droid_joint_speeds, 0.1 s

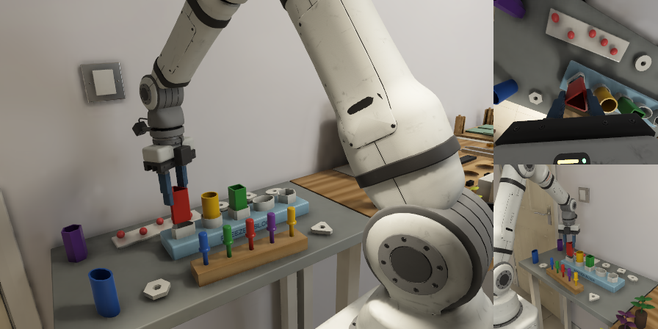R joints -11 23 106 0 51 -14, 551 96 130, 0 0 -100, 43 -90 0, 37. Torso joints 453. Base. Camera -94 346 409, 79 -54 -31, -58 -81 -6

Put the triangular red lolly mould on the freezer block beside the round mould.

[0.01, 0.04, 0.03, 0.00, -0.07, -0.01, 0.71, 0.000, 0.000, 0.000, 0.00]
